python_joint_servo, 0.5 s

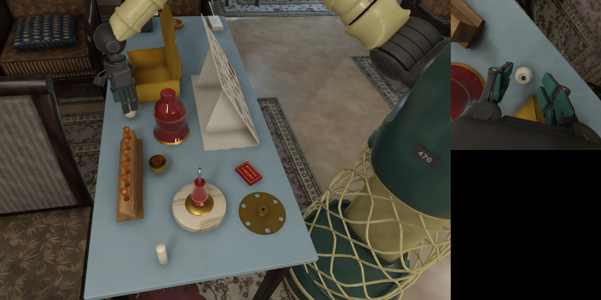R joints 139 54 -2 84 -49 -51 -12, 680 -725 65, 0 0 -100, 8 -100 0, 58. Torso joints 583. Base. Camera 850 91 747, -40 -52 -76, -84 53 7
arm.servo_j([2.424, 0.935, -0.040, 1.468, -0.852, -0.887, -0.217])
arm.gripper.move(0.058)
torso.move(0.583)
base.move(0.000, 0.000, 0.000)

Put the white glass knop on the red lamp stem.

arm.servo_j([2.397, 0.941, -0.042, 1.476, -0.856, -0.853, -0.214])
